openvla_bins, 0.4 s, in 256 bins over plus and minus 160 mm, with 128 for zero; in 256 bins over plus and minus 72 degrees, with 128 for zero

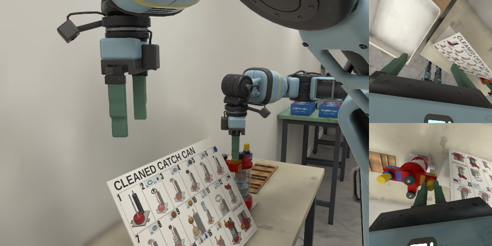R 156 94 1017, 1 98 22, -10 22 -97, 17. L -83 -5 513, 1 98 22, 10 -22 97, 110. Base. Camera 515, -2 -98 -21

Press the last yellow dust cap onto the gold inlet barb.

128 129 128 128 128 128 23 128 128 128 128 128 128 255 128 128 128
